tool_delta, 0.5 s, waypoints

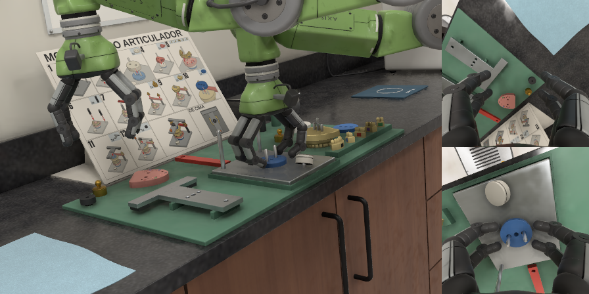R 56 301 1019, 1 100 -1, -85 0 -53, 51, tips 19 -32 131, 18 35 133, -18 35 134, -18 -32 130. L -213 182 895, 1 100 0, -100 1 5, 83, tips 18 50 146, 18 -50 146, -18 -50 146, -18 50 146. Base. Camera 327, -3 25 97, 99 13 0

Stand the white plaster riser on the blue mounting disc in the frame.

R501500478500500500498t500500500i500498498m500498498r500499501 L500500500500500500501t500499500i500500500m500500500r500500500 B500500500
